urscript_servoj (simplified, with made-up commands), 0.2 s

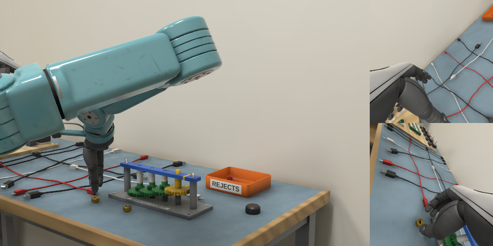R joints 121 30 -118 124 57 -44 67, 451 -26 45, 0 1 -100, 71 71 1, 28, tips 15 26 124, 24 68 125, 7 68 125. L joints 79 63 -33 129 72 -105 52, 459 292 206, 0 0 -100, -100 0 0, 96, tips 15 12 123, 21 -106 124, 4 -106 125. Torso joints 223. Base. Camera -269 -860 375, 77 61 -17, 62 -78 -1
right: servoj([2.1185, 0.5162, -2.0587, 2.1684, 0.9926, -0.7626, 1.1755])
right: rq_move(181)
right: set_thumb([0.015, 0.026, 0.124])
right: set_index([0.024, 0.068, 0.125])
right: set_middle([0.007, 0.068, 0.125])
left: servoj([1.3863, 1.1011, -0.5751, 2.2575, 1.2632, -1.8306, 0.8989])
left: rq_move(0)
left: set_thumb([0.015, 0.012, 0.123])
left: set_index([0.021, -0.106, 0.124])
left: set_middle([0.004, -0.106, 0.125])
set_torso([0.223])
set_base([0.000, 0.000, 0.0000])

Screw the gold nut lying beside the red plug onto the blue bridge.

right: servoj([2.0796, 0.5161, -2.0633, 2.1720, 0.9370, -0.7718, 1.2009])
right: rq_move(198)
right: set_thumb([0.015, 0.030, 0.124])
right: set_index([0.024, 0.064, 0.125])
right: set_middle([0.007, 0.064, 0.125])
set_base([0.000, 0.000, 0.0003])
